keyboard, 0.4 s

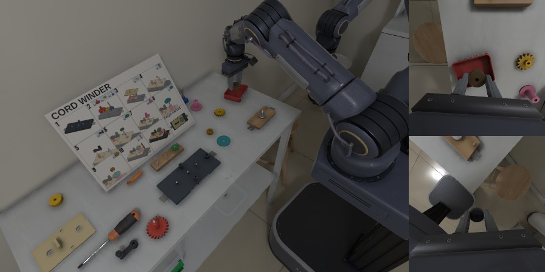R 370 574 765, 0 100 0, -6 0 100, 31. L 81 639 880, 0 100 1, -75 0 -66, 39. Base. Camera 696, -6 74 67, 100 8 0

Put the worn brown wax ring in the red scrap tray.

R> s1 x30 L> d3 f12 w2 x6
